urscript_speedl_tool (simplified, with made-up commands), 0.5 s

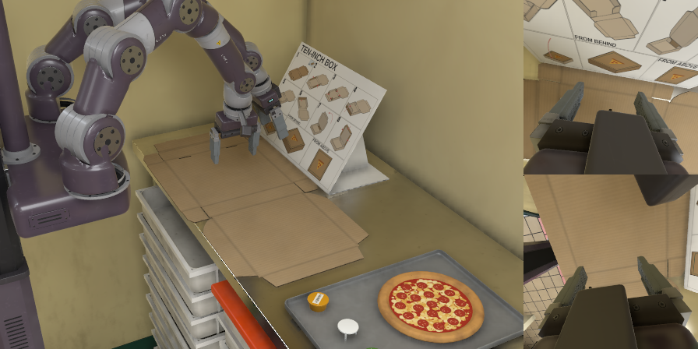R -74 787 1499, -9 98 18, 89 0 45, 94. L 30 790 1661, 30 94 14, 45 0 -89, 94. Base. Camera 1788, 0 49 87, 100 0 0

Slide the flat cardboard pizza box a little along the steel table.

right: speedl(in_tool([-0.018, 0.002, 0.076, 0.00, 0.00, 0.00]), a=5)
right: rq_move(0)
left: speedl(in_tool([-0.018, -0.003, 0.075, 0.00, 0.00, 0.00]), a=5)
left: rq_move(0)
set_base([0.000, 0.000, 0.000])
